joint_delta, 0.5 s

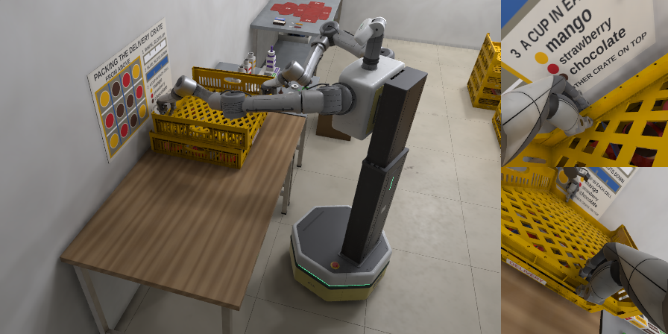R joints 86 39 -98 126 31 -67 99, 557 45 930, 7 3 -100, 90 42 8, 6, tips 16 35 134, 26 57 136, 6 57 135, -11 46 60. L joints 69 52 -77 58 53 -50 63, 867 464 909, 7 3 -100, -90 -43 -8, 6, tips 16 -38 134, 25 -60 135, 8 -60 136, -11 -46 60. Torso joints 704. Base. Camera -610 1545 2032, 50 -59 -63, -75 -66 2

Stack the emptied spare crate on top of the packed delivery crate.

R501500501500502500500494t492528488i496485493m500489494r500500500 L498500501500499501500503t500501500i500499500m500499500r500501501 B500500500
